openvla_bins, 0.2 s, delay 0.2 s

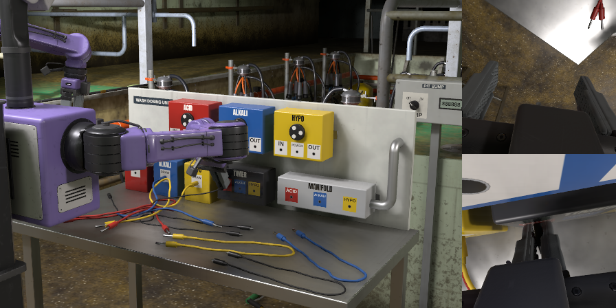R -25 88 2015, 28 72 64, 86 11 -50, 11. L -487 -112 2000, -14 96 23, -11 22 -97, 94. Base. Camera 610, 0 -98 -22

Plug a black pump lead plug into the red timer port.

122 130 119 128 128 128 0 128 128 128 128 128 128 255 128 128 128
